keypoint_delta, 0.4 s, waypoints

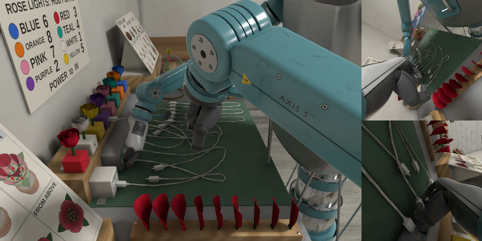R -178 493 654, -46 89 6, 1 7 -100, 1, tips 19 34 107, 19 58 109, 7 44 63. L 16 252 387, -25 97 0, -1 0 -100, 8, tips 17 -30 106, 18 -63 108, 6 -44 74. Base. Camera 512, -1 48 88, 100 3 0

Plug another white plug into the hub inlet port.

R501499500499501504499501495t500497500i500503500m500499500 L500500500500500496500500505t500501500i499500500m500500500 B500500500
